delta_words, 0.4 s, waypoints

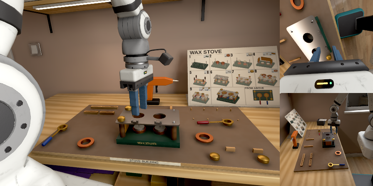R -12 189 457, 0 100 0, -47 0 -88, 40. Base. Camera 329, -2 30 95, 100 6 0

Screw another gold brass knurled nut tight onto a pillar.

R right 70 near 30 ccw 40 B500500500
